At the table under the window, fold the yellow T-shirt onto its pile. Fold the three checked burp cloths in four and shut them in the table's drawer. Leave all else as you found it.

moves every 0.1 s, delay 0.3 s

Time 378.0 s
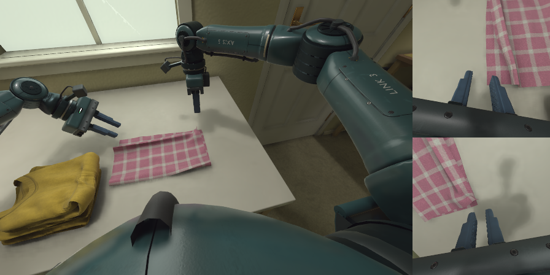C549 R490587357503599487494513599017e552529323 L424597342559579516500520402030e375551260 E486548

L505497492492495513500
L505499491493494514500e505485509
L505500489494494514500e505484509
L505500488494494514500
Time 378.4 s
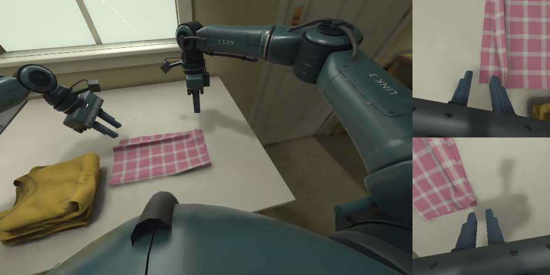C549 R490587357503599487494513599017e552529323 L426595339542590511506510401030e376545262 E486548

L507502486494494514500
L508502485495494514500
L506503487495494514500
L503505490496494513500
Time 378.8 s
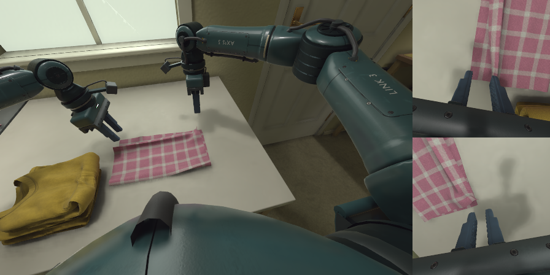C549 R490588357503599487494513599017e552530323 L428595334521598506514503401030e378539266 E486548

L502509493497496509500
L501513496499498504500
L500515498
L500513500
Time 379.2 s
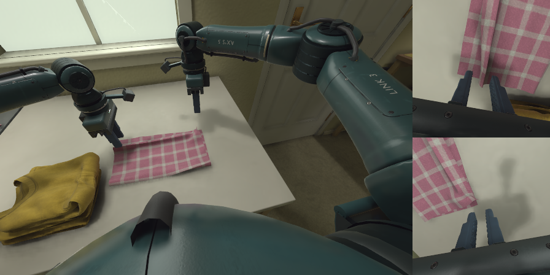C549 R490588357503599487494513599017e552529323 L430597329502600501522501402030e381536270 E486548

L500508500
hold
hold
hold
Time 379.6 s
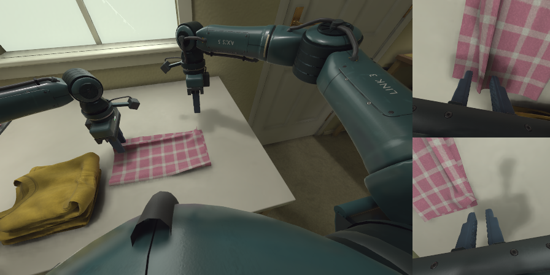C549 R490588357503599487494513599017e552529323 L430602329500600500523500403030e382538271 E486548

L500500499
L501500496499500500500
L502500494
L502501493
L502501493
L502501493500499500500
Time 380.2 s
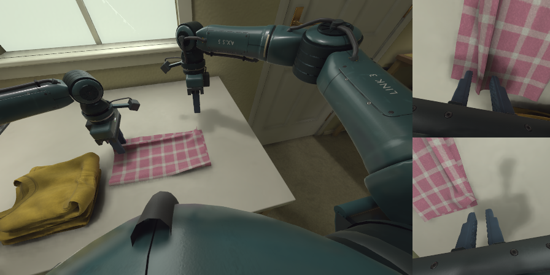C549 R490588357503599487494513599017e552529323 L430603328500600500523500403030e382538271 E486548

L501500495
L500500497
L500500499
hold
